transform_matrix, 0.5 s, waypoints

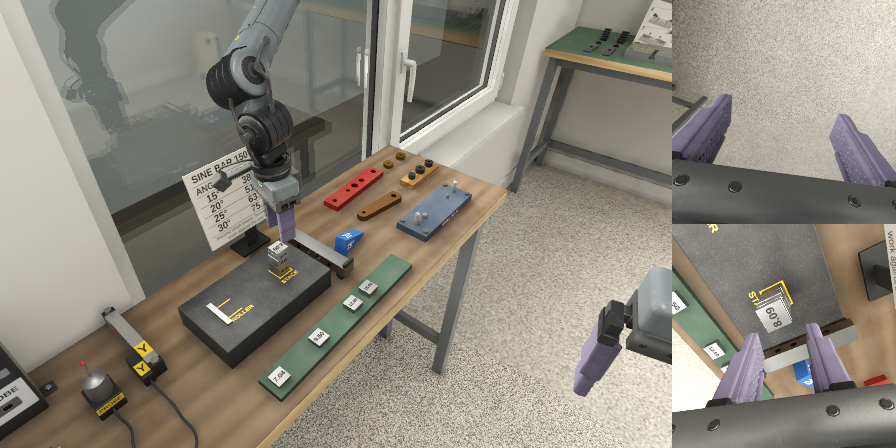R 301 -448 152, -3 1 -100, -47 -88 0, 42. L 516 87 318, 0 0 -100, 0 100 0, 94. Base. Camera 809 -60 667, -69 -37 -63, -47 89 -1
right matrix: 0.883 -0.469 -0.033 0.301 -0.468 -0.883 0.014 -0.448 -0.036 0.003 -0.999 0.152; gripper: 0.042
left matrix: -1.000 0.000 0.000 0.516 0.000 1.000 0.000 0.087 0.000 0.000 -1.000 0.318; gripper: 0.094
base: 0.000 0.000 0.000

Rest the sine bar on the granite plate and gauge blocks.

right matrix: 0.493 -0.868 -0.058 0.253 -0.862 -0.496 0.102 -0.445 -0.117 0.000 -0.993 0.148
